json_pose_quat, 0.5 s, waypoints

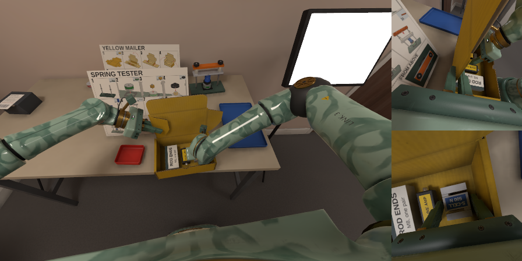R 424 -69 18, 39 0 -92, 1 -100 0, 62. L 496 82 138, 0 -82 -58, -100 -1 1, 7. Base. Head -9 53. Camera 131 -11 586, 60 -9 -80, -15 -99 0
{"right": {"position": [0.424, -0.069, 0.018], "rotation": [0.000, 0.980, 0.007, 0.201], "gripper": 0.062}, "left": {"position": [0.496, 0.082, 0.138], "rotation": [0.328, 0.632, -0.624, 0.321], "gripper": 0.007}, "base": [0.000, 0.000, 0.000], "head": [-0.150, 0.921]}

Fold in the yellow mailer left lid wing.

{"right": {"position": [0.424, -0.093, 0.113], "rotation": [-0.027, 0.983, 0.055, 0.176]}, "left": {"position": [0.497, 0.082, 0.138], "rotation": [0.331, 0.635, -0.621, 0.318], "gripper": 0.005}}
